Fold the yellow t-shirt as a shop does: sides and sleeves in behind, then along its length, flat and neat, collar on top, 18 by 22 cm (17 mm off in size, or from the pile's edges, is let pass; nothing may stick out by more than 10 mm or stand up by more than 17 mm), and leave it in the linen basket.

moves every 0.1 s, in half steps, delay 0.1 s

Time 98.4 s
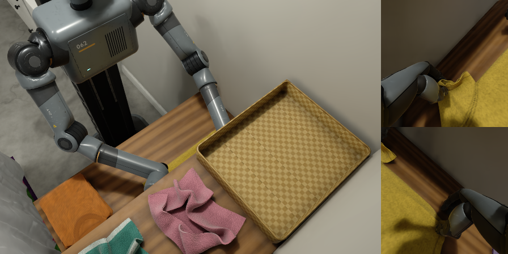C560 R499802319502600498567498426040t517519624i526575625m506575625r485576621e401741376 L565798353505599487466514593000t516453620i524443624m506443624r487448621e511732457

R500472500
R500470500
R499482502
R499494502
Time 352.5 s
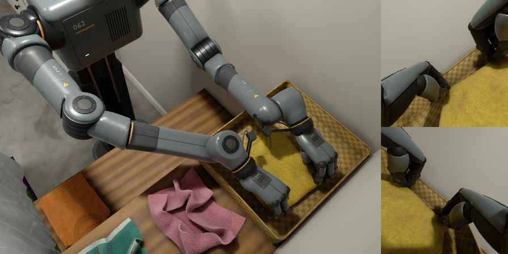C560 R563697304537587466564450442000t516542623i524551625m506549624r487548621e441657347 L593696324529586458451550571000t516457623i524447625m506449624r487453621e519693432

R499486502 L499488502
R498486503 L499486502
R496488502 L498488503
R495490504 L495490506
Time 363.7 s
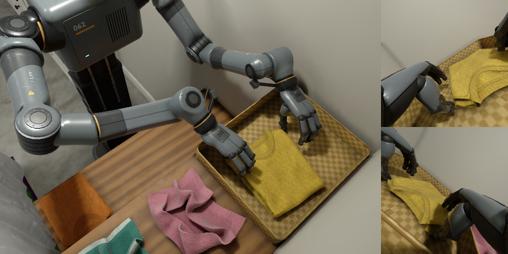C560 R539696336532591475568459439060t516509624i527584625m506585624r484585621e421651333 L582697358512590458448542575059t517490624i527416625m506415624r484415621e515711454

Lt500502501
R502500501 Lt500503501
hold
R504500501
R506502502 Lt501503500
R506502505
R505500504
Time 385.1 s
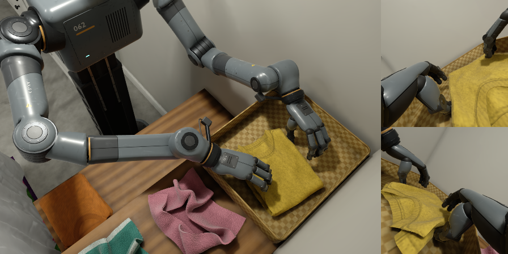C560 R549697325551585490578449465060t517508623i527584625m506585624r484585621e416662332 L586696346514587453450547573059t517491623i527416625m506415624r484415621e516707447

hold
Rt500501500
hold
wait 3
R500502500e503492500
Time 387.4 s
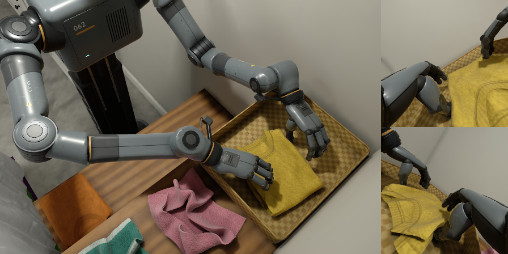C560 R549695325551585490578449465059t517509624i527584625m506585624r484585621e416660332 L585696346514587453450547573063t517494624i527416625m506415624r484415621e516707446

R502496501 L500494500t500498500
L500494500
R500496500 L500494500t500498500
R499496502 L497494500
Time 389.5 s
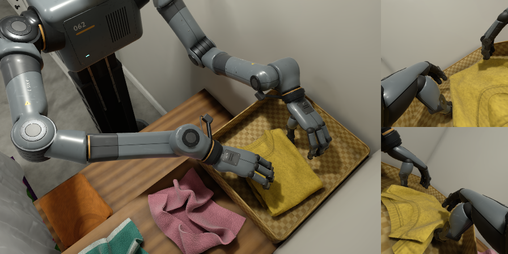C560 R549694325551585490578449465059t517509624i527584625m506585624r484585621e416659332 L585693346514587453450547573060t517492624i527416625m506415624r484415621e517706446

R492500497 L504498505
R491498496 L505500506
R491498496 L507500507
R491498496500502503500 L507498507
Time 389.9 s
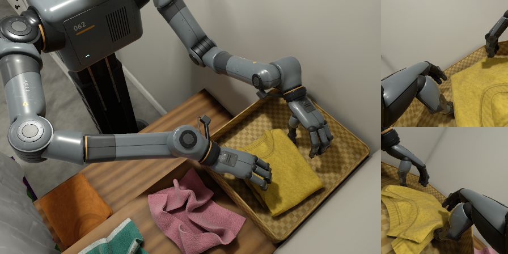C560 R547694324552585490578449465059t517509624i527584625m506585624r484585621e414659331 L587693347514587453450547573060t517492624i527416625m506415624r484415621e517706447

R490496497500506503500 L507496507503500500500
R488492499501508506500 L507494510506498499500
R487490498501510508500 L505492514507498500500
R486488499503512510500 L499490514507498500500
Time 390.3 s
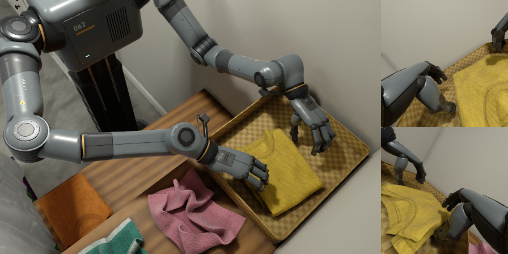C560 R545693324548587488578451461059t517509624i527584625m506585624r484585621e413657331 L588692349514588455450546573060t517492624i527416625m506415624r484415621e518705447

R485488504505514511500 L495488514507498500500
R483488507505518511500 L493488513509500501500
R483488510505518511500 L491488513508500503500
R483490513506518512500e509472501 L488488513506498502500
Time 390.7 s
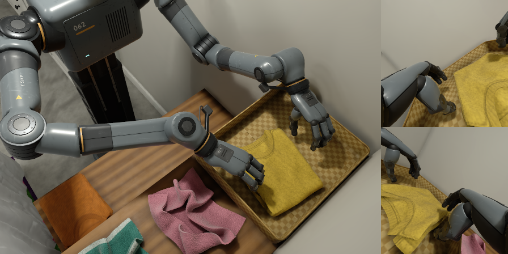C560 R541690325540590486576458450059t517509624i527584625m506585624r484585621e413652330 L587690352514591461449541576060t517492624i527416625m506415624r484415621e520704447

R482490514506518512500e509472504 L487490515506498502500e498500503
R484490516504514508500e508480503 L487490515506500502500e502502501
R485494514504512508500 L488492513506500502500
R489492512503510507500 L490490510504500501500
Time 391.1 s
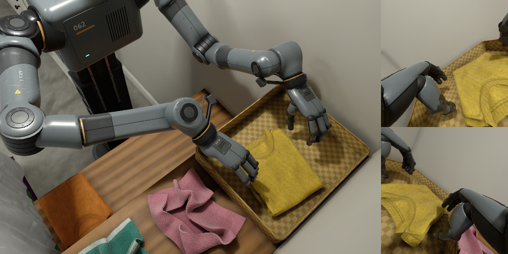C560 R537688328531594486572467439059t517509624i527584625m506585624r484585621e415646331 L584688356513593465447536577060t517492624i527416625m506415624r484415621e520704448

R492494511501508506500 L493494507
L496498505503500500500
R498498503502502501500
hold
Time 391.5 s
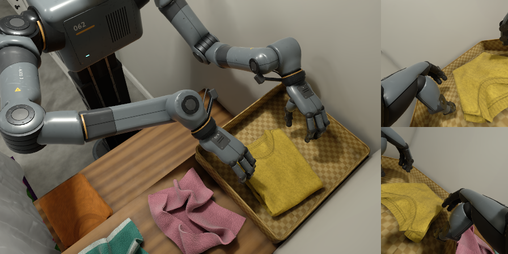C560 R536688329528595485570469436059t517509624i527584625m506585624r484585621e416645331 L583687357513593467447535577060t517492624i527416625m506415624r484415621e520704448

L498500499
hold
hold
R500500503 L498502503497500500500
R501502506498500499500 L497506508
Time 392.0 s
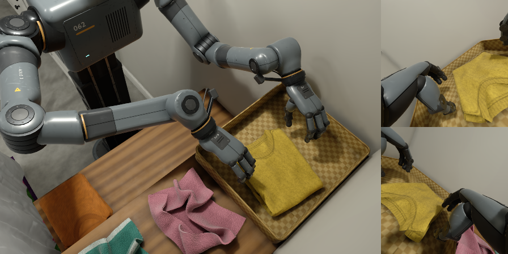C560 R536688329528595486570469436059t517509624i527584625m506585624r484585621e416645331 L583687357513593466447535577060t517492624i527416625m506415624r484415621e520704449

R503504510497500498500 L497510510496500499500
R503506512496500499500 L496512512496502499500
R504506515496500499500 L495512511494502498500
R504508515497500498500 L495514511493500500500
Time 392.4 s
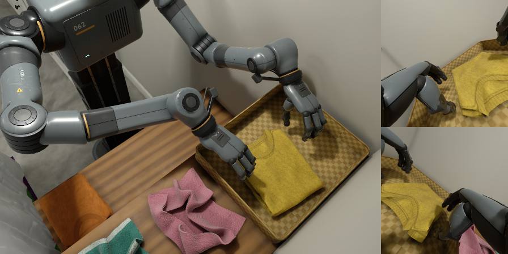C560 R537689332529594483570467436059t517509624i527584625m506585624r484585621e417646332 L582690359513592463448539576060t517492624i527416625m506415624r484415621e518707452

R502510514497500498500 L497516508493500500500
R503510512496500499500 L498518503494502498500
R505512511494502498500 L497520500494502498500
R504514508 L496518499
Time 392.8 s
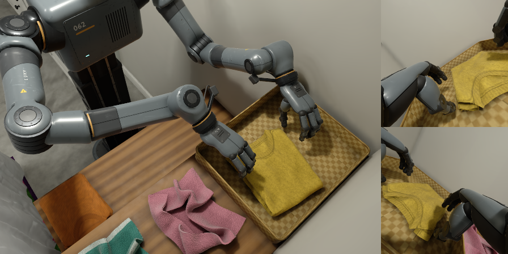C560 R538691334530593480569464437059t517509624i527584625m506585624r484585621e419648332 L581693360514590458449543575060t517492624i527416625m506415624r484415621e515711454

R503514507497500498500 L495512496496500499500
R502514504497500498500 L494508495
R502514501496500499500 L492504494
R502514501 L492502494
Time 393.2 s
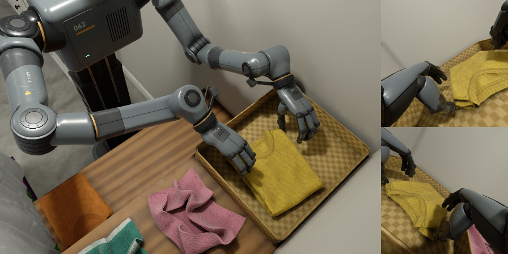C560 R538694335531592477568461438059t517509624i527584625m506585624r484585621e420650333 L580695359514589456449544574060t517492624i527416625m506415624r484415621e513712455

R502514501498500499500 L494502495
R503512500497502498500 L494502495
R501510498 L494502495
R500506500 L495500496
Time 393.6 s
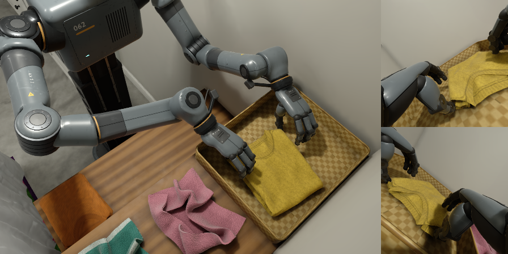C560 R539696335532591475568460438059t517509624i527584625m506585624r484585621e420652333 L579696358514589456449544574060t517492624i527416625m506415624r484415621e512712454

R500504500e497494500
hold
hold
hold
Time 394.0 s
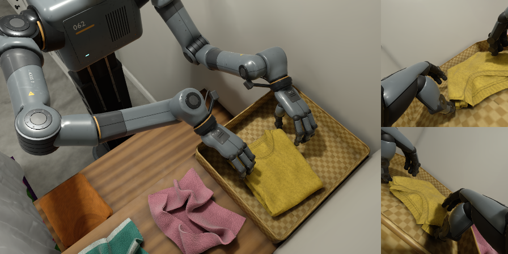C560 R539697335532591475568459438059t517509624i527584625m506585624r484585621e421651333 L578696357514589456449544574060t517492624i527416625m506415624r484415621e512712454

R502500501t500499500 L500500500
hold
R502500504 L498500499
R504500505
R505500504 L497500500
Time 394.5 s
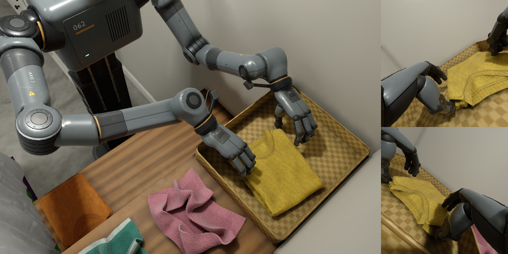C560 R539697335532591475568460438059t517509624i527584625m506585624r484585621e421652333 L578696357514589456449544574060t517492624i527416625m506415624r484415621e512712454

R505502504
R506502505 L498500499
R505500506 L497500498
R505500506
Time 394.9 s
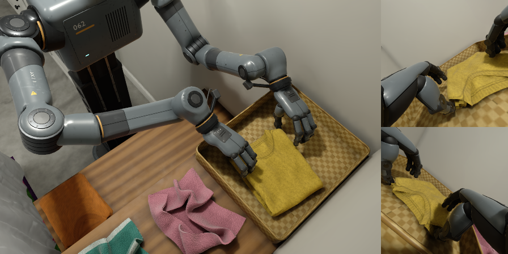C560 R540697336532591475568460438060t517509624i527584625m506585624r484585621e423652334 L578696357514589456449544574060t517492624i527416625m506415624r484415621e511712454

R508502506 L498500499
R508502506 L498500499
R507500507 L497500498
R505500506
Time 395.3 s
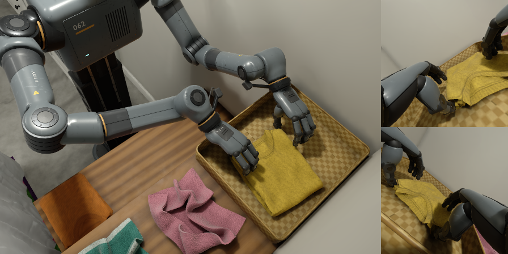C560 R542697338532591475568460438060t516509624i527584625m506585624r484585621e424652335 L577696357514589456449544574060t517492624i527416625m506415624r484415621e511712454

R505502506 L498500499
R506502505t501499500 L498500499
R505500506 L496500499
R504500505
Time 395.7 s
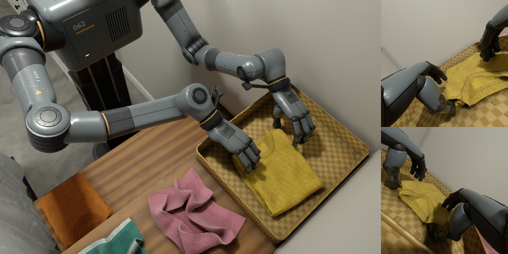C560 R543697339532591475568460438060t517509624i527584625m506585624r484585621e426652336 L577696356514589456449544574060t517492624i527416625m506415624r484415621e511712454

R504502505
hold
R503500502 L498500499
R502500501
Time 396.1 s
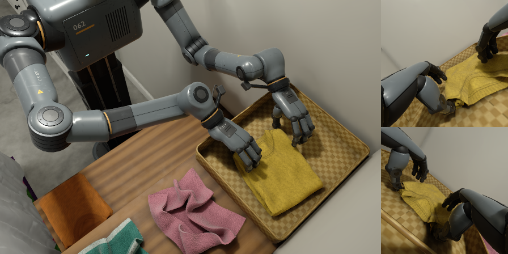C560 R544697340532591475568460438060t517509624i527584625m506585624r484585621e426653336 L577696356514589456449544574060t517492624i527416625m506415624r484415621e511712454

hold
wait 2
R500500500 L500498500
R500498500
hold
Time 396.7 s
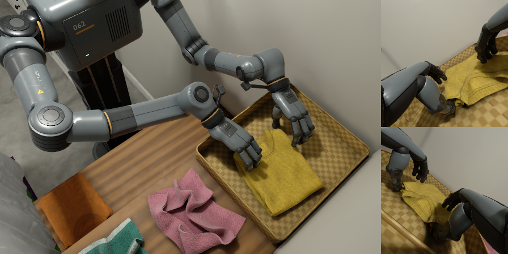C560 R544697340532591475568460438060t517509624i527584625m506585624r484585621e426653336 L576696356514589456449544574060t517492624i527416625m506415624r484415621e511712454

Rt500499500 L500498500
R500498500
L499498502
R500496500 L499498502
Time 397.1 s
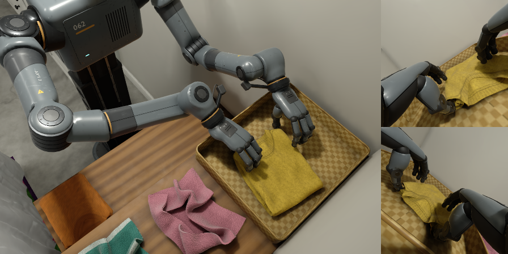C560 R544697340532591475568460438060t517508624i527584625m506585624r484585621e426652336 L576695356514589456449544574060t517492624i527416625m506415624r484415621e511712454

hold
Rt500501500
R500498500 L500498500
hold
R500496500 L497498500
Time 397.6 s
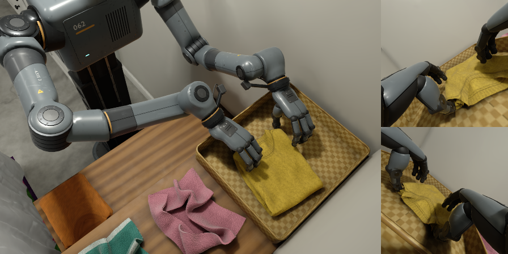C560 R544696340532591475568460438060t517509624i527584625m506585624r484585621e426652336 L576695356514589456449544574060t517492624i527416625m506415624r484415621e511712454

L497498500
hold
R500498500 L500498500
hold
R502496501 L500498500
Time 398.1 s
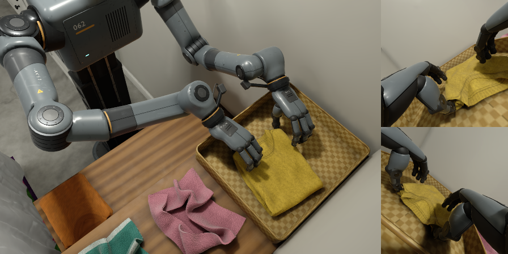C560 R544696340532591475568460438060t517509624i527584625m506585624r484585621e427652336 L576695356514589456449544574060t517492624i527416625m506415624r484415621e511712454

L499498502
hold
hold
hold
hold
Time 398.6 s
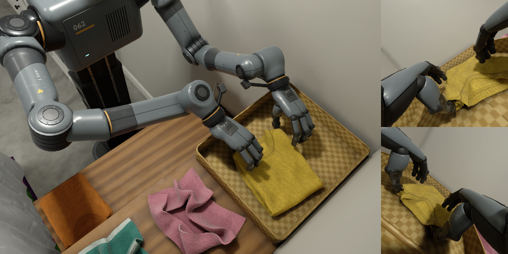C560 R544695340532591475568460438060t517509624i527584625m506585624r484585621e427652336 L576695357514589456449544574060t517492624i527416625m506415624r484415621e511712454

hold
R500498500
L500498503
hold
R497498500 L500498503
R497496500 L500498503
R499496502 L502498504
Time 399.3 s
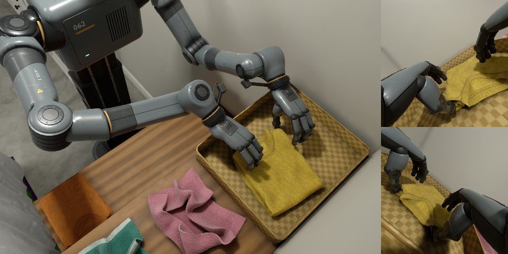C560 R544695340532591475568460438060t517509624i527584625m506585624r484585621e426652336 L576694357514589456449544574060t517492624i527416625m506415624r484415621e511712454

R500494500 L504498505
R499494502 L504498505
R499492502 L504498505
R496490502e500486497 L504498505
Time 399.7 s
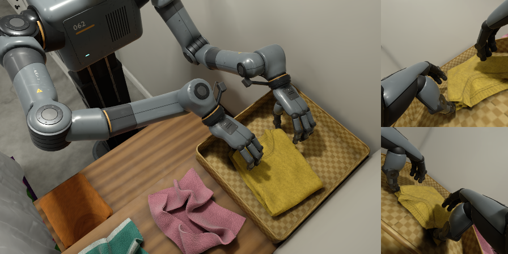C560 R544694340532591475568459438060t517509624i527584625m506585624r484585621e426651336 L577694358514589456449544574060t517492624i527416625m506415624r484415621e512712455

R493488503502500501500 L505496506502500501500
R493486503 L508492506
R494484501503500502500 L508488506504500501500
R494486495503500502500 L508490506
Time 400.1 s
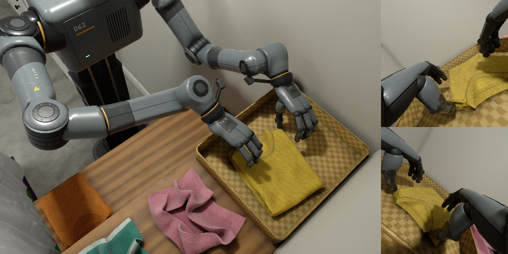C560 R543691341531592476568461438060t517509624i527584625m506585624r484585621e425648335 L579693359514590458449543575060t517492624i527416625m506415624r484415621e514712454

R493486490503498502500 L506488505504498501500
R491486486506498502500 L504488501506498502500
R487488483506498502500 L504486498508500503500
R485490479506498502500 L506486495506500502500
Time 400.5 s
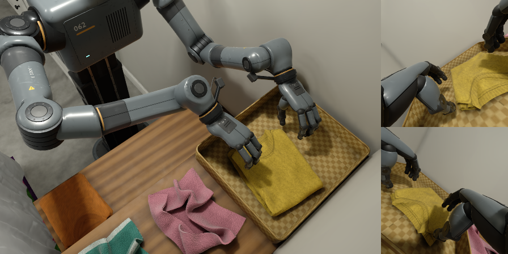C560 R541688338530593480569464437060t517509624i527584625m506585624r484585621e422647334 L580690360513592462448539576060t517492624i527416625m506415624r484415621e517709453

R485496479 L506488495504500501500
R488498479504500501500 L505490494504500501500
R488500482504500501500 L504492495504498501500
R487500481503500502500 L504492495503498500500
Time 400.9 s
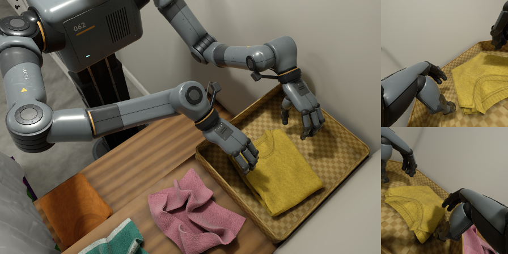C560 R538687334529594484570467436060t517509624i527584625m506585624r484585621e418647332 L581688359512593465447536577060t517492624i527416625m506415624r484415621e519706450

R488500482 L502496494
R490498483502500501500 L501496496501500498500
R491500486 L501496496
R493500490502500501500 L502496497
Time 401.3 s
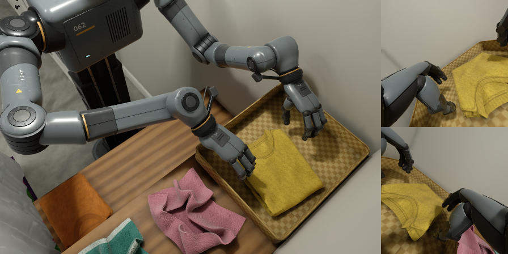C560 R536687330528595485570469436060t517509624i527584625m506585624r484585621e416646331 L582687358513593466447535577060t517492624i527416625m506415624r484415621e520705449

R496500495
L500500500
L500500500502500501500
hold
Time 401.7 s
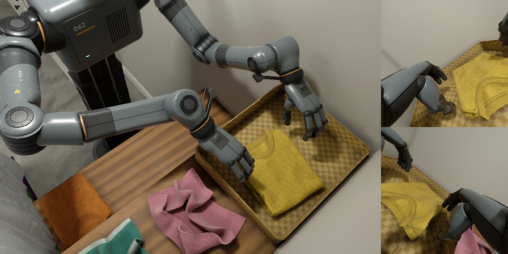C560 R535687329528595485570469436060t517509624i527584625m506585624r484585621e415646331 L582687358513593466447535577060t517492624i527416625m506415624r484415621e520705449

L499500502500500500500
hold
Rt500499500i500502500m500501500r500501500 L500498500t500501500i500499500m500499500r500499500e495494504
R497492500498500499500 L498492499498500499500
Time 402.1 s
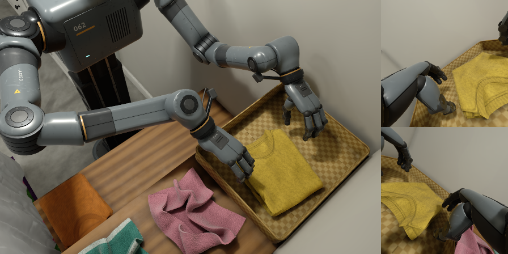C560 R535687329528595485570469436060t517509624i527585625m506585624r484585621e415646331 L582687358513593466447535577061t517492624i527415625m506415624r484415621e520704449

R496486502t500497500i500503500m500502500r500502500 L496488502497498498500t500502500i500497500m500497500r500497500
R493482503497502498500m500503500r500502500 L493484503496498495500t500502500
R492474504495502496500r500502500 L493476503495498494500t500502500i500497500
R489472505495502496500t500496500i500503500m500504500r500504500 L492474504495498494500t500504500i500497500m500497500r500497500
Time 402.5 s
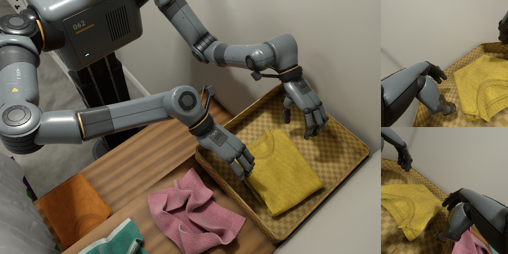C560 R534683330530594483569466436065t517506624i527588625m506588624r484587621e414644331 L581683358516592464447539575065t517494624i527412625m506412624r484412621e519704450

R488470506494502495500t500497500i500502500m500502500r500503500 L489472505494496495500t500503500m500498500r500498500
R485466504492502494500t500494500i501505500m500505500r500505500 L485470507492496494500t500505500i500496500m500495500r500495500
R481466506493502493500t500498500i500502500m500502500r500502500 L484468508491496491500t500502500i500498500m500498500r500498500
R475466507490504493500t500494500i501506500m500506500r499506500e481484496 L480470510491496491500t500506500i501494500m500494500r500495500
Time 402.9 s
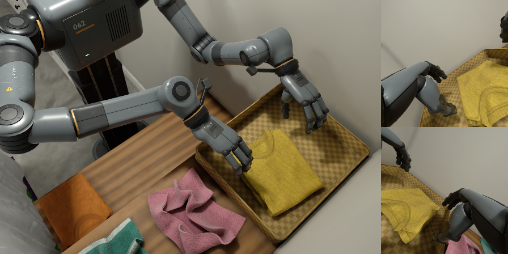C560 R531676331534591478567460437074t517501624i528592625m506592624r483592621e411643330 L579677359522589459447546572074t517498624i528409625m506408624r483408621e518706450

R470468508490506493500t500498500i500503500m500502500r500503500 L477470511490496490500t500503500i500497500m500498500r500498500
R466468510489506492500t500493500i501507500m500507500r499507500 L475470514491496489500t500506500i501494500m500494500r499494500
R461470509489506492500t500498500i500502500m500503500r500502500 L470470518491496489500t500502500i500498500m500497500r500497500
R460470508487504493500t500493499i501506500m500507500r499507500 L467470518488496489500t500506499i500495500m500493500r499493500
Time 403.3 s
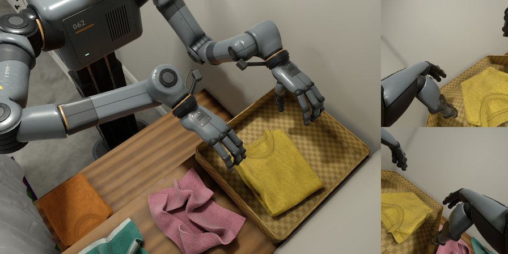C560 R525670332537588470562452438085t517496624i528598625m506597625r483598621e407640329 L574671361529584454449554567084t517503624i528403625m506404624r483404621e515708452

R458472507487504493500t500497500i500502500m500503500r500503500 L467472518488496489500t500503500i500498500m500497500r500497500
R459474505490506493500t500495499i500505499m500505500r500505500 L469474519491496489500t500506499i501495500m500495500r499494500
R460478504490508493500t500498500i500501500m500502500r500502499 L472476519491496489500t500501500i500498500m500499500r500499500
R463480503489508495500t500497499i500504499m500504500r500503499e478488499 L473478517490496490500t500503499i500496499m500496500r500496500
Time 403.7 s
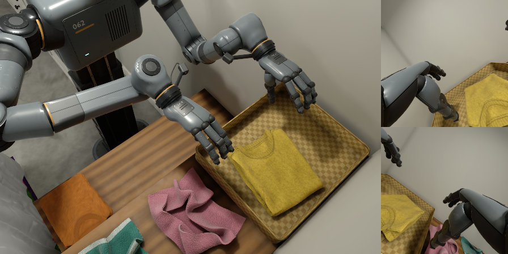C560 R515663333541582460556443440096t517491623i529603624m506603625r482603621e399639328 L567664366538576448452564560095t516509623i529398625m506398625r482397621e510712455

R465482504491506496500t500499500i500501500m500501500r500501500 L474478516491496491500t500501500i500499500m500498500r500499500
R466484503492506494500t500498499i500502499m500503500r500503500 L477480515493496493500t500503499i500497499m500497500r500497500
R467488501494506495500 L478482516493496493500t501500500i500501500m500499500r500500499
R471490499492504497500 L481486513493496493500t501502499i500498499m500498500r500498500
